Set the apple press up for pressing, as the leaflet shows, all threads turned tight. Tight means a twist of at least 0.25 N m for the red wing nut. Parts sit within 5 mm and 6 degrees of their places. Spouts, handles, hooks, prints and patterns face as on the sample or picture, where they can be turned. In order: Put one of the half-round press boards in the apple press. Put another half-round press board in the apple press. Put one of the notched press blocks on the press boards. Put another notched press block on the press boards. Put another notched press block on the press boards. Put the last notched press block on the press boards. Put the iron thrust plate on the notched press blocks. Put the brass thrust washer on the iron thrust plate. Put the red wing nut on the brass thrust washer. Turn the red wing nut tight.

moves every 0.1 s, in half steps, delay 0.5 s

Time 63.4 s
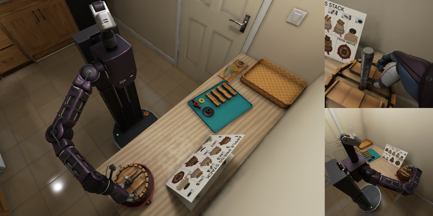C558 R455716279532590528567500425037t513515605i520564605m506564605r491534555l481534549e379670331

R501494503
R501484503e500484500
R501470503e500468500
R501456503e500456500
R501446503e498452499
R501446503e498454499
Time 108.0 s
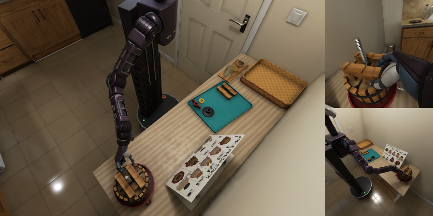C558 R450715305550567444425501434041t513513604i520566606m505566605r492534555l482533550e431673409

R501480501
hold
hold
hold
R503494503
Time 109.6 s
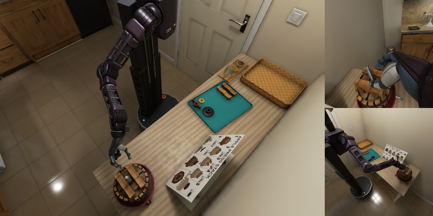C558 R450688305550567444425501434041t513513604i520566606m505566605r492533555l483533550e425653409

hold
hold
B501504500
B503511500
B505520500
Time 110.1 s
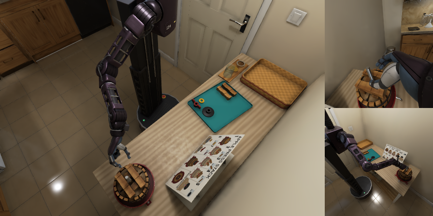C558 R450687305550567444425501434041t513513604i520566606m505566605r492533555l483533550e425652409

B506528500
B508535500
B510542500
B512549500
B513555500
B514560500
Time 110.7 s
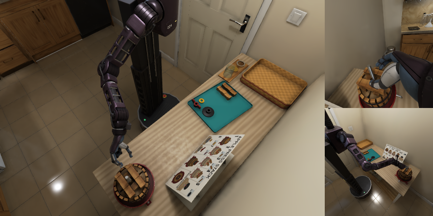C558 R455688308550567445425501434041t513513604i520566606m505566605r492533555l483533550e431652415

B515563500
B515565500
B515567500
B516568500
B516567500
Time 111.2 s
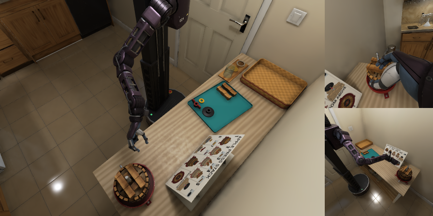C558 R475687326550567444425501434041t513513604i520566606m505566605r492533555l483533550e452652434

B516566500
B515563500
B514559500
B512554500
B511550500
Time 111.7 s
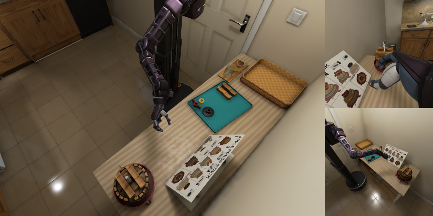C558 R503687352550567444425501434041t513513604i520566606m505566605r492533555l483533550e480652459

B510544500
B509536500
B507529500
B505521500
B503512500
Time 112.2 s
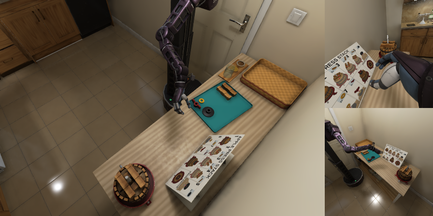C558 R528687374550567444425501434041t513513604i520566606m505566605r492533555l483533550e505652480

hold
hold
hold
hold
hold
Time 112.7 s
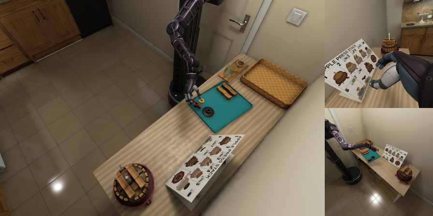C558 R541687386550567444425501434041t513513604i520566606m505566605r492533555l483533550e516652490

hold
hold
hold
R513498515
R527498533
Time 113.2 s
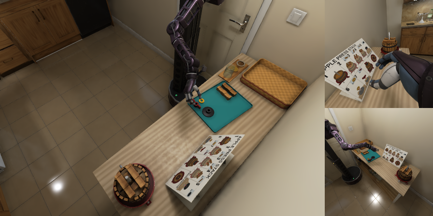C558 R540687386550567444425501434041t513513604i520566606m505566605r492533555l483533550e516652490

R543500553
R558502570e502534542
R574508588e506542552
R585514600e515550560
R586524604e525554561
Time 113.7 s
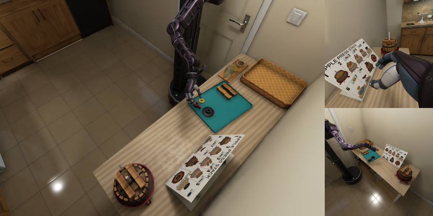C558 R542687388550567444425501434041t513513604i520566606m505566605r492533555l483533550e515654493

R585534600501500501500e535552559
R574542588503502503500e540546551
R562544571504504504500e540538539
R547542552504504504500
R536540538506504503500
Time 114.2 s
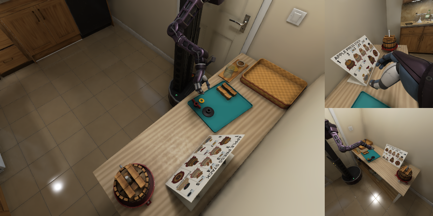C558 R559689409549567444425501434040t513513604i520566606m505566605r492533555l483533550e518666507

R533544538506502503500
R540554548506504505500
R551570560506506505500e548528539
R559580568507506507500e556528543
R558578567507506507500e555524540
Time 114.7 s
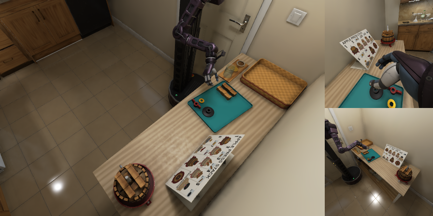C558 R575700428546569444423500437040t513513604i520566606m505566605r492533555l483533550e528676518

R549568559507506504500
R540554548506504503500
R533544538504502504500
R533546538503502503500
R536556544503504503500
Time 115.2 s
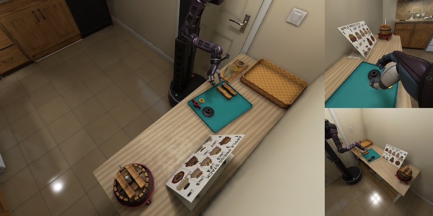C558 R587717442540575447420500440040t513513604i520566606m505566605r492533555l483533550e541682528

R537562545503504503500e539506514
R536562541504502501500
R522550526504502501500
R511538515
R506518505
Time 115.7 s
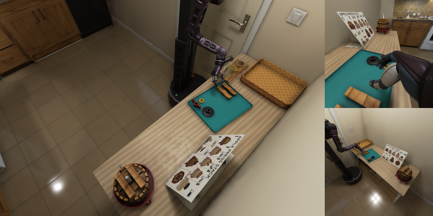C558 R596732454536578448418500443040t513513604i520566606m505566605r492533555l483533550e552685535

R503506503
hold
hold
hold
hold
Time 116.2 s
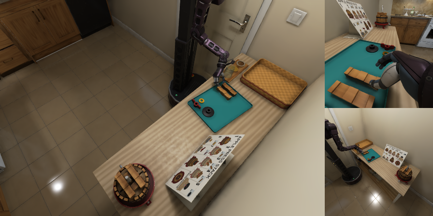C558 R602745461533580449416500445040t513513604i520566606m505566605r492533555l483533550e559686536

hold
R500500500
hold
R500500500
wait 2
R501516501
R501534501500502500500
R501542501
R501538501
R501532501
